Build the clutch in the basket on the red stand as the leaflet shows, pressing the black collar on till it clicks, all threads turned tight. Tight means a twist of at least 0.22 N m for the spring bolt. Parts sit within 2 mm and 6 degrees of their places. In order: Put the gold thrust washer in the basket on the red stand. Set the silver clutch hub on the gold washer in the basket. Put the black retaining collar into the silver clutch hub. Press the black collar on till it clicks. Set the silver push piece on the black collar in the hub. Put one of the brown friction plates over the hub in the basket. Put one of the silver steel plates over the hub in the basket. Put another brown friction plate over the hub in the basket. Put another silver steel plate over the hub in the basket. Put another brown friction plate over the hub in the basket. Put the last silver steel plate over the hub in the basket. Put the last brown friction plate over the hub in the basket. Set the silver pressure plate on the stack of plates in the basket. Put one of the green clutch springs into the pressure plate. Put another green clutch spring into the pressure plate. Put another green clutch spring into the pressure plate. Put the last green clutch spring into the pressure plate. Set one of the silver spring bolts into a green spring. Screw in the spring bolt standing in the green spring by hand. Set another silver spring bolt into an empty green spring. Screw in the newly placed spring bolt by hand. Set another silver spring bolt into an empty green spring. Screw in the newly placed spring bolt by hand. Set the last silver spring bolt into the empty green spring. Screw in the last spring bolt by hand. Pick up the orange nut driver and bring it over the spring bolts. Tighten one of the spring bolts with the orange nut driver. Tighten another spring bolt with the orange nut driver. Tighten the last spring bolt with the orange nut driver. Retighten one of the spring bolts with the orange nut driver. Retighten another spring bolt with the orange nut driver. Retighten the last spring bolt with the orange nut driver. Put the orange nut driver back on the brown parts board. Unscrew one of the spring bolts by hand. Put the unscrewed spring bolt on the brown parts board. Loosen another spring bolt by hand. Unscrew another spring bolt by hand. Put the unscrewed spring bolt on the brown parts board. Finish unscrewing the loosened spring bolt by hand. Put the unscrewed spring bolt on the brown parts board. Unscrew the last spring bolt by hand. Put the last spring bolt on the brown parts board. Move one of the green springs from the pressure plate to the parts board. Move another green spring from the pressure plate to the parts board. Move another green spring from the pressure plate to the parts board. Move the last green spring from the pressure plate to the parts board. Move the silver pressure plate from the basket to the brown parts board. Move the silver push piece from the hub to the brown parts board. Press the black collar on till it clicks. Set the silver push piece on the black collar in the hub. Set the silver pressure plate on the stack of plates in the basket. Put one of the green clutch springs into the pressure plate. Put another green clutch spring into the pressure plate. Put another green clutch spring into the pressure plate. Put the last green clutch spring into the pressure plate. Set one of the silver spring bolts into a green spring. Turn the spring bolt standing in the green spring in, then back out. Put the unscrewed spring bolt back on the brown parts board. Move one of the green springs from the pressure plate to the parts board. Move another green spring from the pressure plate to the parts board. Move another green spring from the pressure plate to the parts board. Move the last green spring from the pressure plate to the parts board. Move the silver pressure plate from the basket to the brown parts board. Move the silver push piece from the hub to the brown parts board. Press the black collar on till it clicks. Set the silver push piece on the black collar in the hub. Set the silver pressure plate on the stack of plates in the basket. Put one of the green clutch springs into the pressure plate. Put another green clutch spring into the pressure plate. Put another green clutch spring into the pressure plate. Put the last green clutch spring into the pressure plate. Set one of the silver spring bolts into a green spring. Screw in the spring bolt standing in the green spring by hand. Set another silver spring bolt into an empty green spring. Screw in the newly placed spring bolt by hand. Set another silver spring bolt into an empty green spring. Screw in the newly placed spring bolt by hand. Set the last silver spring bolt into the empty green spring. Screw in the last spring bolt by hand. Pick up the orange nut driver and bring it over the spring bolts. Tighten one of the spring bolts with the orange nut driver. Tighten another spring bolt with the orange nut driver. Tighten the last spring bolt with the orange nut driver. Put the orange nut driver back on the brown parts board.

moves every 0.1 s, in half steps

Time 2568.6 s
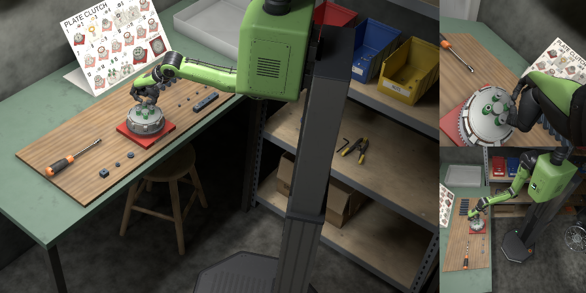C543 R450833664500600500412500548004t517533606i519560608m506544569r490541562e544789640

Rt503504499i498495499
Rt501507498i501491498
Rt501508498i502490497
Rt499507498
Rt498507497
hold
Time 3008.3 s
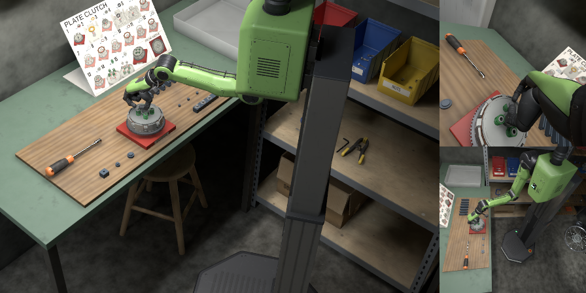C543 R445833657500600500408500539001t518534606i519557607m507544570r490541561e540789635

Rt499507498
Ri501493497
Rt499508497
Rt498508497i502492496
hold
Rt498508497
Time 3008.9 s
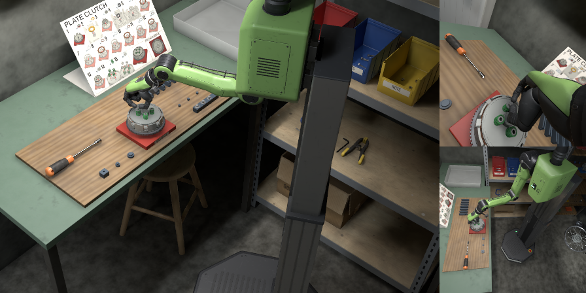C543 R445833657500600500408500539000t516535607i520555608m507544570r490541561e540789635

Rt498509496i502492496
hold
Rt500509497i501492497
Rt498501500i503498500
Rt496498500i503501500
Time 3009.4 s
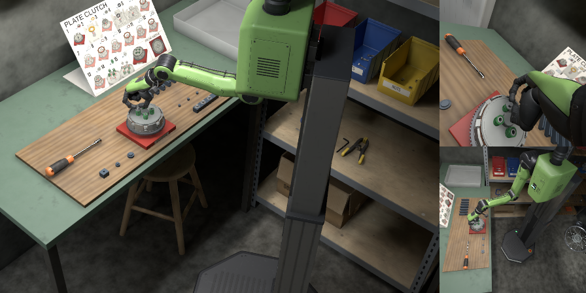C543 R445833657500600500408500539000t511538607i525554609m507544570r490541561e539789635

Ri503502500
R500498498t499497500i501503500
Rt504497500i497504500
Rt508497499i493504499
Rt509497500i492503500
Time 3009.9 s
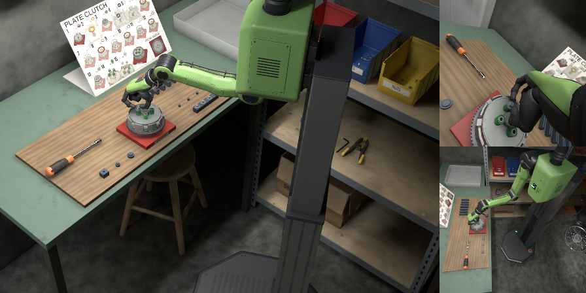C543 R445832657500600500408500539003t514533606i522559608m507544570r490541561e539789634

Rt506500499i495500499
Rt503503499i499495499
Rt501507498i501491497
Rt500508498i501491497
Rt499507498
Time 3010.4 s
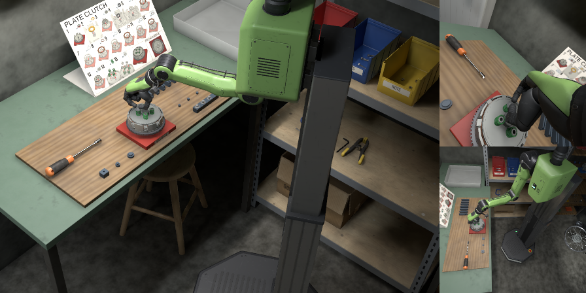C543 R445832657500600500408500539000t518535606i519555608m507544570r490541561e539789634

Ri501493497
Rt499507497
R500502502t498507497i502492496
Rt498508497i503492496
Rt498509497
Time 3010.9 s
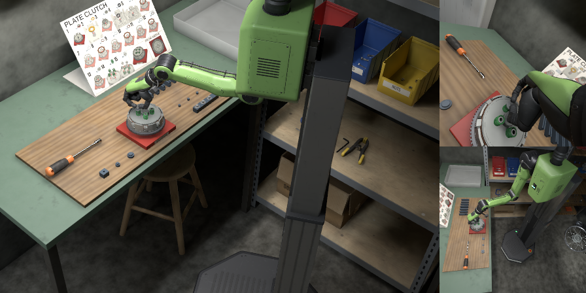C543 R445832657500600500408500539000t515535607i522555608m507544570r490541561e539789635

Rt498509497
Ri499492496
Rt500509496
Rt496500499i503500500
Rt495498499i503503500
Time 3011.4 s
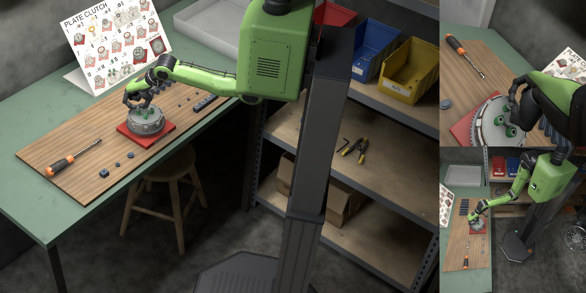C543 R445832657500600500408500539000t511537607i526553608m507544570r490541561e539789635

hold
Rt501497500i499504500
Rt507497500i495504500
Rt510497500i492504500
Rt508499500i493501500
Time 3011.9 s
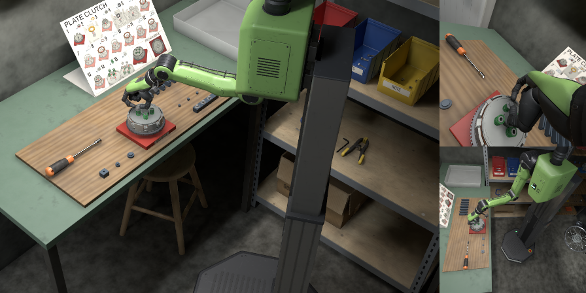C543 R445832657500600500408500539005t516532606i521560608m507544570r490541561e539789635

Rt504502499i496497499
R500498500t501506498i500492498
Rt500508497i501490497
Rt499507498
Ri501493497
Rt498507497i502493496
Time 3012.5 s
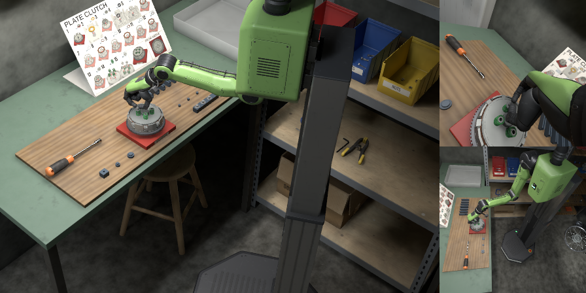C543 R445832657500600500408500539000t518535607i519555609m507544570r490541561e539789635

Rt498508497
Rt498508497i503492496
Rt498508497
Rt498509496
Ri499492496
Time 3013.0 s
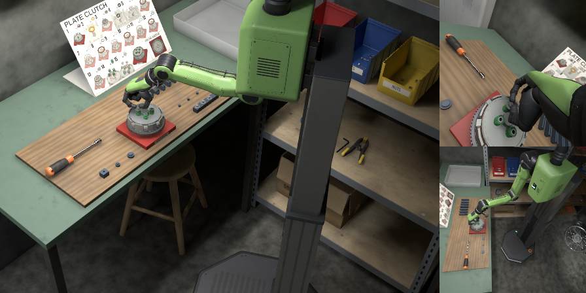C543 R445832657500600500408500539000t513536607i523554609m507544570r490541561e539789635

hold
Rt497501499i502499499
Rt495499499i503502499
Rt495498500
Rt500497500i501504500
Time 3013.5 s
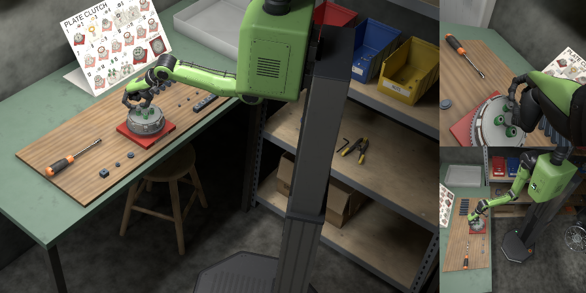C543 R445832657500600500408500539000t508535606i527555608m507544570r490541561e539789635

Rt505497500i496504500
Rt509497499i493504500
Rt509498500i493503500
Rt506501500i496499500
Rt502504499i499494499
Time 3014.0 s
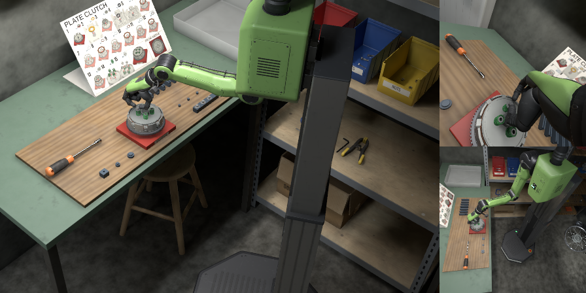C543 R445832657500600500408500539003t519533606i519559608m507544570r490541561e539789635

Rt500508498i500490498
Rt499507498i501491497
Rt499506498
Rt499503499
Rt498503499i501497499
Rt498503499
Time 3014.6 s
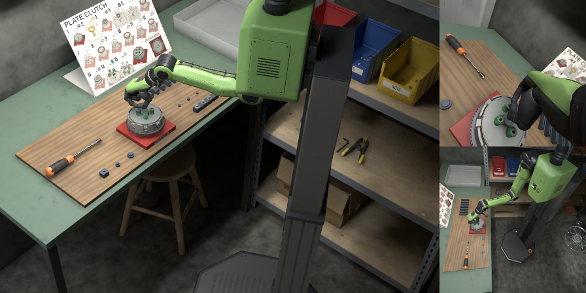C543 R445832657500600500408500539000t517540605i520551606m507544570r490541561e539789635

Rt498503499i502497499
Rt498504499
Rt498504499i501496499
hold
Rt496497501i503502501
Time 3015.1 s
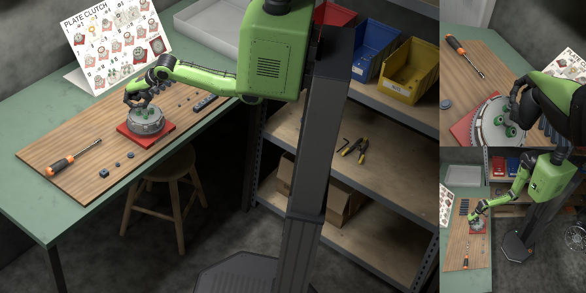C543 R445832657500600500408500539000t514541605i523550607m507544570r490541561e539789635

Rt495495501i504505501
Rt494494501i505506501
Rt497495501i503505501
Rt502496501i498505501
Rt508497500i494504500
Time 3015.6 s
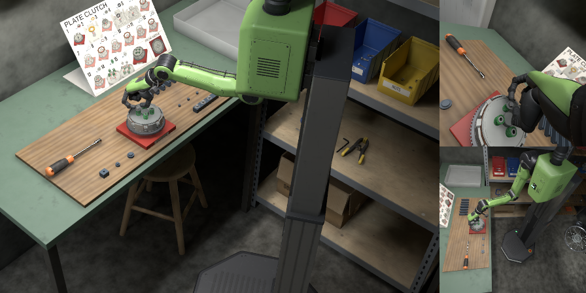C543 R445832657500600500408500539001t509534606i527557608m507544570r490541561e539789635

Rt510497500i492503500
Rt507499500i494500500
Rt503503499i497496499
Rt501507498i500492498
Rt500509497i501491497
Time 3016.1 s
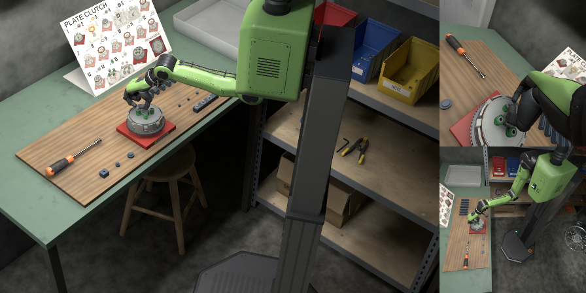C543 R445832657500600500408500539000t518535606i519556607m507544570r490541561e539789635

Rt499507498
Ri501495498
Rt498502500
Rt498502499i501497499
Rt498503499i502497499
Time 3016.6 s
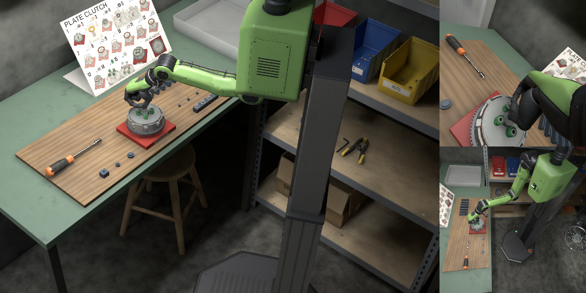C543 R445832657500600500408500539000t516540605i520551606m507544570r490541561e539789635

Rt498504499
Rt498504499i501496499
hold
Ri500496498
Rt496496501i504503501
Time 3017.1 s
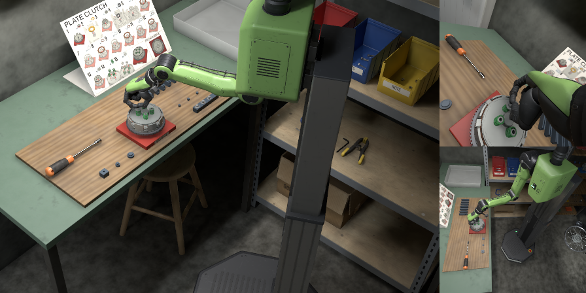C543 R445832657500600500408500539000t514541605i523549607m507544570r490541561e539789635

Rt494494501i505506501
hold
Rt500495501i501506501
Rt505496500i495505500
Rt509497500i492504500
